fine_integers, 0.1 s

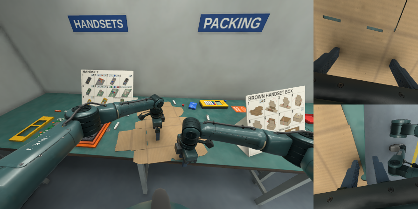R 375 -112 17, -2 0 -100, -99 -16 2, 30. L 551 18 15, 0 0 -100, 99 16 0, 110. Base. Camera 116 3 506, 82 2 -57, 3 -100 0
37470,-11228,1719,23819,-20277,-242,3030,55144,1809,1484,20411,23870,11,10991,0,0,0

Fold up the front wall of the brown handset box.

37572,-11226,919,23822,-20268,-270,3030,55033,1812,413,20396,23855,121,11000,-5,-16,-1
